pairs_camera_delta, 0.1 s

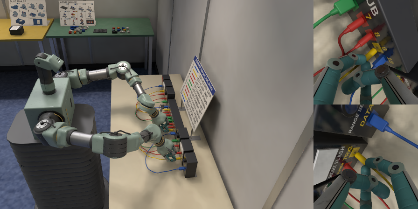R 99 293 1400, 53 63 56, -84 48 25, 14, tips 0 29 103, 8 3 145, -7 4 144. L 68 153 1583, 52 63 57, 84 -48 -24, 14, tips 0 -29 102, 6 -4 144, -8 -4 144. Base. Camera 1127, 4 -80 -60

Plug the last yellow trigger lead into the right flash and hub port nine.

R: position x=+3 y=+0 z=+0 rotation rx=+0.0 ry=+0.2 rz=-0.1 grip=-14 thumb thumb_x=+0 thumb_y=+0 thumb_z=-1 index index_x=-10 index_y=-4 index_z=-6 middle middle_x=+10 middle_y=-3 middle_z=-5 | L: position x=+4 y=+0 z=+1 rotation rx=+0.0 ry=+0.1 rz=-0.3 grip=-14 thumb thumb_x=+0 thumb_y=+0 thumb_z=-1 index index_x=-11 index_y=+4 index_z=-7 middle middle_x=+10 middle_y=+3 middle_z=-5 | base forward=+0 left=+0 turn_left=+0.0
